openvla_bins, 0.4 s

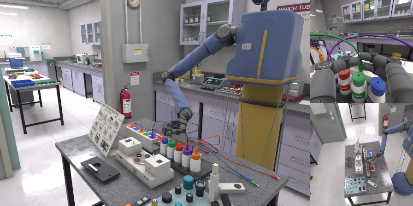R 89 170 1226, -43 29 -86, -90 -3 44, 1, tips 0 -14 158, 15 4 160, -15 14 161. Base. Camera 690, -1 -96 -27

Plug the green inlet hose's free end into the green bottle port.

129 129 128 128 128 128 0 128 128 128 128 128 128 128 129 129 128 128 128
